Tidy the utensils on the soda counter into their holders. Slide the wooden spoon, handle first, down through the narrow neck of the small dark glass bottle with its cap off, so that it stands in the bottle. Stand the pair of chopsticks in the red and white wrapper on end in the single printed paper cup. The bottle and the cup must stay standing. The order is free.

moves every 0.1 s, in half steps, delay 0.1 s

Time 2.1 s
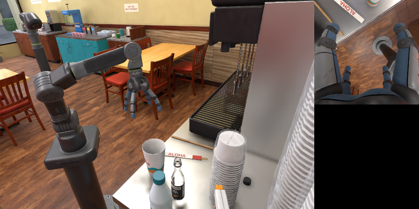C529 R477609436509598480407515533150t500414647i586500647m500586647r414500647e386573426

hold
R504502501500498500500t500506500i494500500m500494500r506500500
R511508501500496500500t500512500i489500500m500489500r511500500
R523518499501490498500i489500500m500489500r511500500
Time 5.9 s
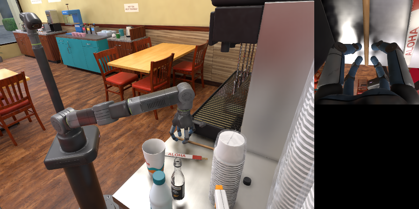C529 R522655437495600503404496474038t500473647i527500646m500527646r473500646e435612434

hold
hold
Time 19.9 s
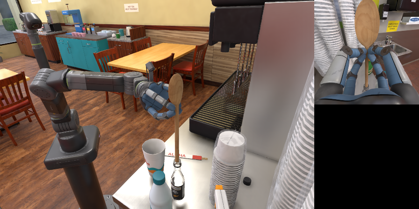C529 R509568362555497416441569459006t500489644i513502645m504511645r489498644e384571429

R500544500i486498492r513502492
R500564500e500504494
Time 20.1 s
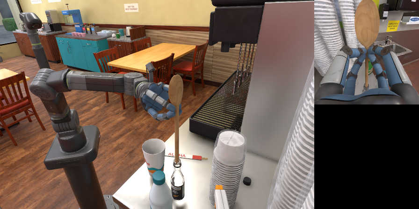C529 R509570362555497416441569459006t500489644i513502645m504511645r489498644e384571428

R499582498e501506489
R500594500e504510484
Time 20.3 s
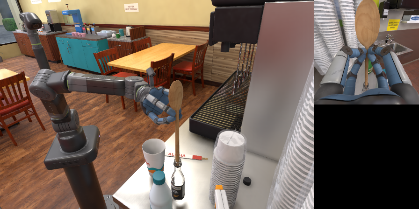C529 R509575362555497416441569459006t500489644i513502645m503511645r489498644e384572427

R500602500e508516477
R501604502e510520472
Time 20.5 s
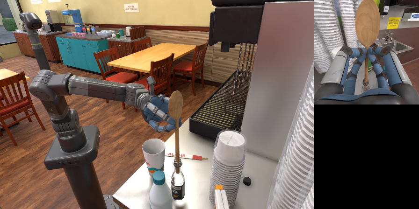C529 R509581361555497416441569459006t500489644i513502645m503511644r489498644e384572427

R499606498e513524469
R500600500e513526469
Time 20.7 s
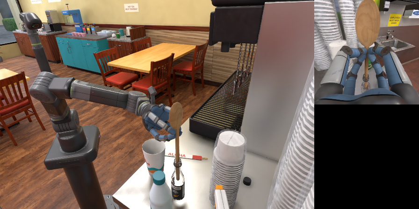C529 R509592362555497416441569459006t500489644i513502645m503511644r489498644e385575423

R499586498e515524473
R500566500e512520478
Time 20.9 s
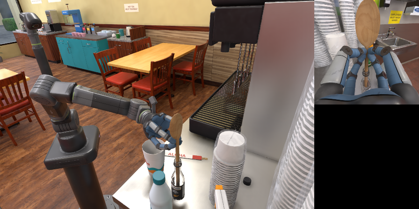C529 R509600362555497416441569459006t500489644i513502645m503511644r489498644e387577421

R500544500e508514485
R500530500e505510490
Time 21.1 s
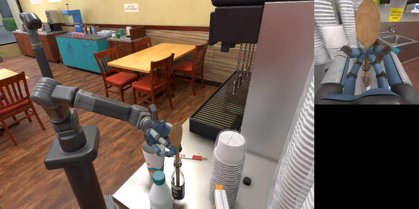C529 R509604362555497416441569459006t500489644i513502645m503511644r489498644e387578420

Re503504495
R500506500
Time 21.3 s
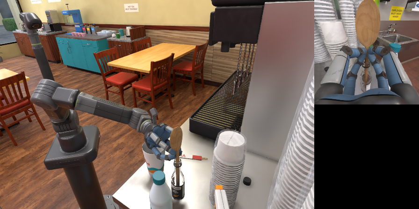C529 R509608362555497416441569459006t500489644i513502645m503511644r489498644e388579419

hold
hold
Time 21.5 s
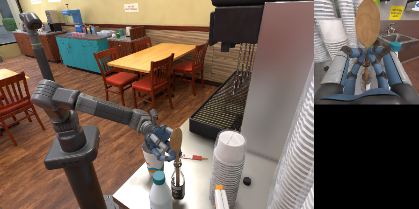C529 R509608362555497416441569459006t500489644i513502645m503511644r489498644e388579419

hold
Rt500504498i493499496m498493496r507502496
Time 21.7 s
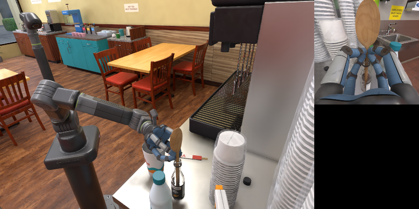C529 R509608362555497416441569459006t500489644i513502645m503511644r489498644e388579419

Rt500499500i499500500m500499500r501500500
Ri501500500m500501500r499500500
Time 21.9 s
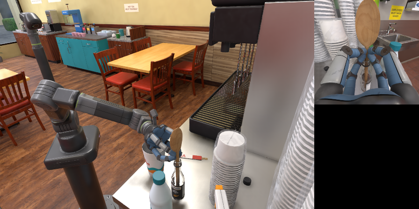C529 R509608362555497416441569459006t500489644i513502645m503511645r489498644e388579419

Rt500498500i502500500m500502500r498500500
Rt500497500i503500500m500503500r497500500
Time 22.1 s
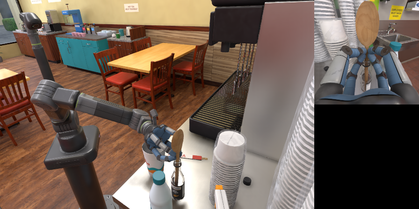C529 R509608362555497416441569459007t500488644i514501645m503512645r488498645e388579419

Rt500490501i510499501m499511501r489501501
Rt500484502i515499501m498517501r483502502
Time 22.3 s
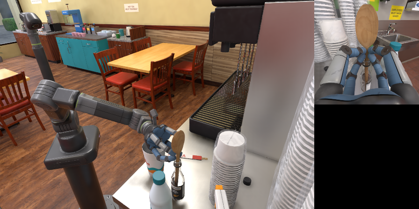C529 R509608362555497416441569459010t500487644i515502645m503513645r487498644e388579419

Rt500480502i520499501m497521501r479502502
Rt500479501i521499501m498522501r479501501
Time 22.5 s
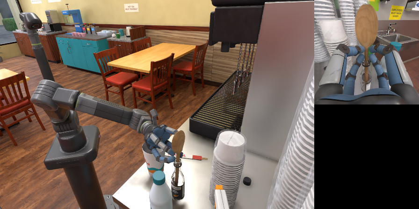C529 R509608362555497416441569459031t500476645i524501646m502523645r477499646e388579419

Rt500480501i521499501m499521501r479501501
Rt500485500m499516500r484501500
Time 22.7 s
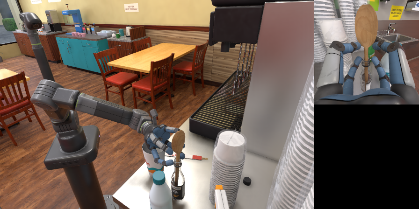C529 R509608362555497416441569459056t500463646i536500646m501535646r465499646e388579419

Rt500492500i509500500m500509500
Rt500497500
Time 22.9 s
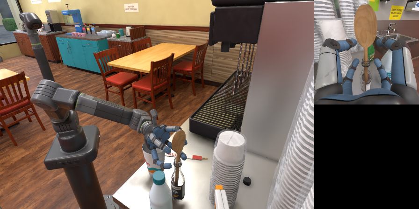C529 R509608362555497416441569459072t500455647i544500647m500544646r457500647e388579419

Rm500502500
R497500505
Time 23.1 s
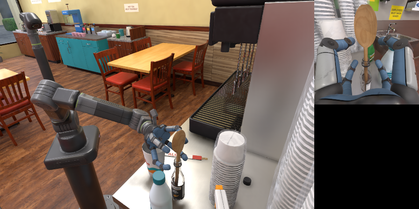C529 R509608362555497416441569459079t500452646i548500647m500547646r452500646e388579419

R491500513
R483500526
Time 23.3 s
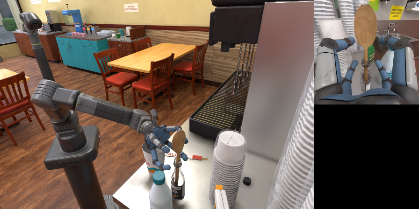C529 R509608362555497416441569459080t500452646i548500647m500548646r452500646e388579419

R473502542
R468502547
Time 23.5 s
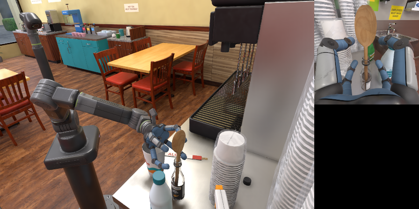C529 R508608363555497416441569459080t500452646i548500647m500548646r452500646e387578419

R471502542
R482500529
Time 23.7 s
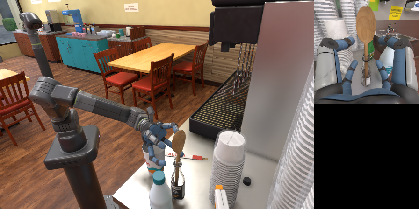C529 R505608367555497416441569459080t500452646i548500647m500548646r452500646e385576421

R490500516
hold
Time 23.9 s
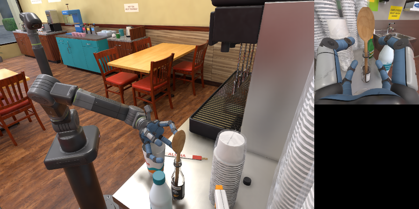C529 R503609370555497416441569459080t500452646i548500647m500548646r452500646e384575423

hold
hold
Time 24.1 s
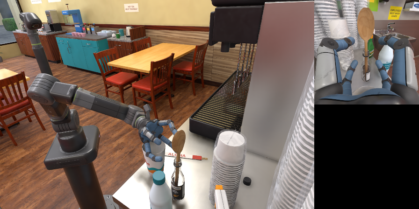C529 R503609371555497416441569459080t500452646i548500647m500548646r452500646e384574423

R500492513505496503500t500503500i497500500m500497500r503500500e491486519
R498484528511492509500t500508500i492500500m500492500r508500500
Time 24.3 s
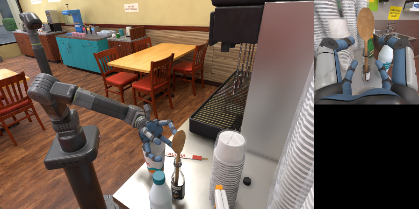C529 R502609371555497416441569459080t500452646i548500647m500548646r452500646e384574423

R496474556522484518500t500512500i488500500m500488500r512500500
R496474576530478529500t500505500i496500500m500496500r504500500
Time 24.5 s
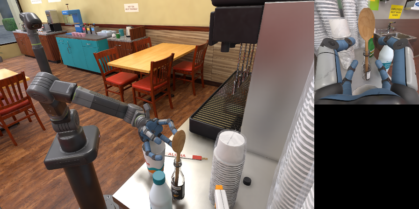C529 R502607374557502418440569460071t500457647i544500647m500544646r456500647e381571428

R499480592536472535500t500504499i493500499m500493499r507500499
R505492597537470539500t500502500i498500500m500499500r502500500e453466567
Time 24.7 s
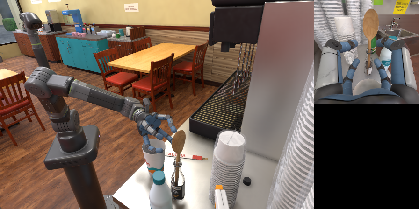C529 R502605380561514422437567462062t500462647i539500647m500540646r460500647e376566436

R508502596538468541500t500502500i497500500m500498500e462490514
R511508591536468541500t500507499i491500498m500491498r509500498e475512466
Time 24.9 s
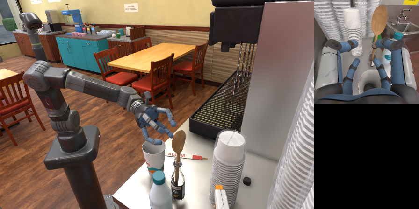C529 R502605388565529430432564463059t500463646i537500646m500538646r462500646e372564440

R512514586534468542500t500499500i499500500m500500501r500499500
R511520583532470544500t500505499i493500498m500493499r507500498
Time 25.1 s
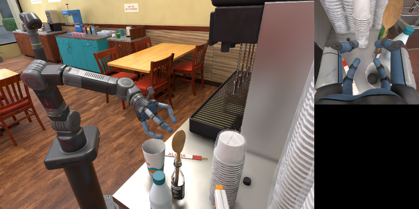C529 R503606396567543439428559464053t500466646i534500646m500534645r466500646e371566435

R508532575531472547500t500499501i502500501m500501501r498500501
R507544569530472549500r499500501
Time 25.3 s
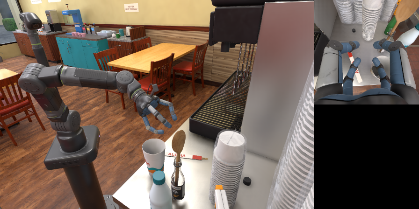C529 R504608403565556449424554463051t500466646i532500645m500534646r467500645e373569429

R500562556528474552500m500502501
R497576545529476554500
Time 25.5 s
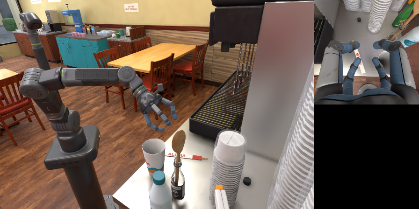C529 R504611407561566457421548461052t500466646i533500646m500533646r466500646e375570427

R493588533528478556500
R492596523528480556500
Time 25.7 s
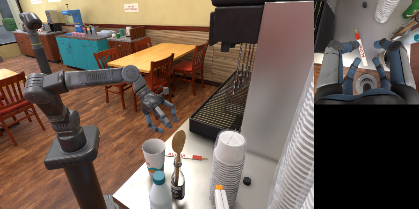C529 R504619412551580469417537459053t500465647i534500646m500535647r465500646e383577420

R490600514528480556500
R489604504528482556500
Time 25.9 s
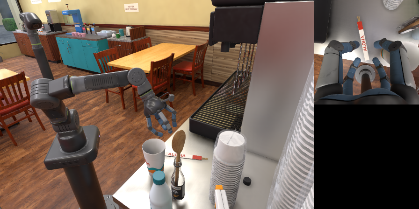C529 R503627415538590478414526456053t500465647i534500646m500535647r465500646e390582417

R486602496525482555500
R486598490524482551500
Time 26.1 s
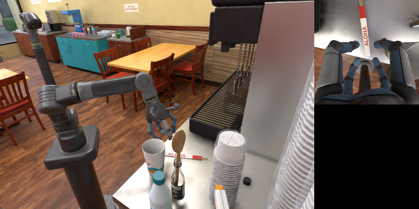C529 R501636415524596487413516453053t500465647i534500646m500535647r465500646e397588414

R488578487519486540500
R490558488515490529500
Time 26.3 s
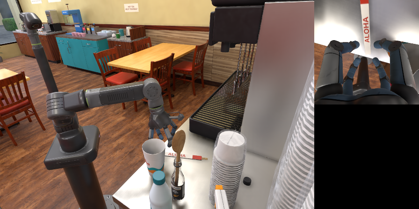C529 R500642415513599493414508450053t500465647i534500646m500535647r465500646e401591413

R494532494507494517500
hold
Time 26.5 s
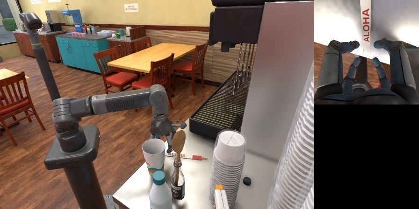C529 R499648414504600498415502448053t500465647i534500646m500535647r465500646e406595412

R499504498501500502500
hold
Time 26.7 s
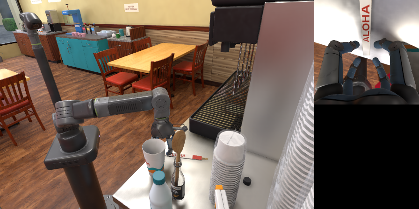C529 R499650414500600500415500447053t500465647i534500646m500535647r465500646e407597412

hold
hold
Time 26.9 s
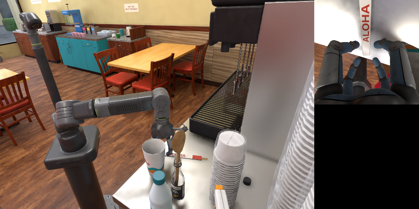C529 R499650413500600500415500447053t500465647i534500646m500535647r465500646e407597412

R501504502
R499510502
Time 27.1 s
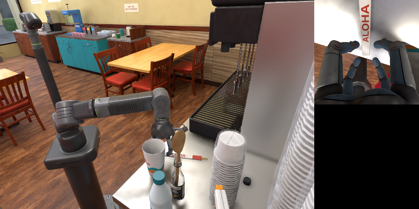C529 R499650413500600500415500447053t500465647i534500646m500535647r465500646e407597412

R497518503501500502500
R496524501
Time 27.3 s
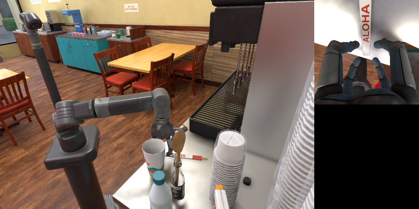C529 R499650414500600500415500447053t500465647i534500646m500535647r465500646e407597412

R498526501e498500499
R498524501e498500499
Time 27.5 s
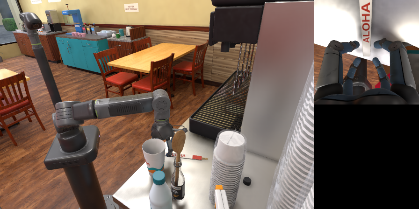C529 R498653414500600500415500447053t500465647i534500646m500535647r465500646e407598411

R500518500
R500514500
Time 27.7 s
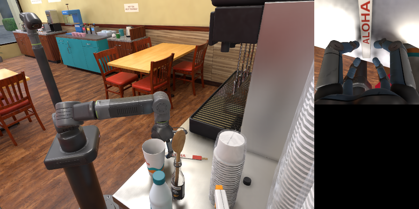C529 R498654414499600500415500447053t500465647i534500646m500535647r465500646e407598411

hold
hold
